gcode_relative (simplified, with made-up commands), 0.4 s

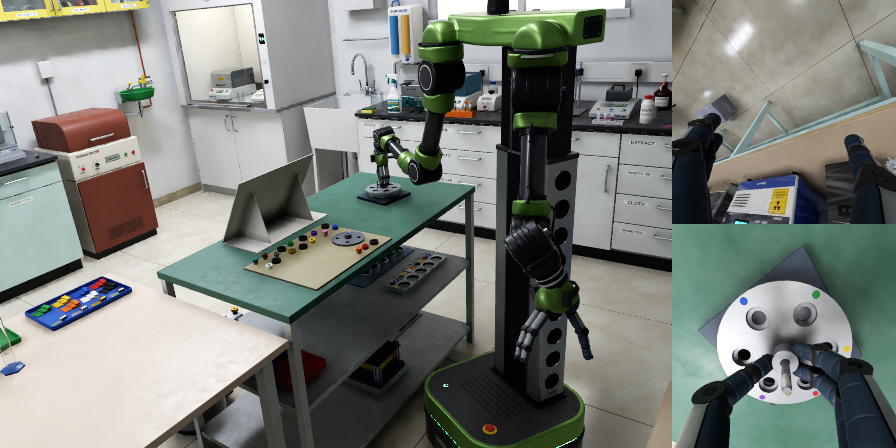R 54 -759 66, 1 2 -100, 19 98 2, 17, tips 0 -18 145, 12 17 146, -12 15 146. L 372 633 127, 25 28 -93, -95 23 -19, 126, tips 0 75 145, 12 -74 147, -12 -74 147. Base. Camera 1110 1389 848, -33 -87 -37, -92 39 -9

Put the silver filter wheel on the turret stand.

T1 G91 G1 X0.3 Y0.5 Z-7.8 A0.0 B0.0 C0.0 S18.9
T1 M100 (thumb) 0.0 -18.6 6.8
T1 M100 (index) 0.0 19.0 7.7
T1 M100 (middle) 0.0 14.4 5.0
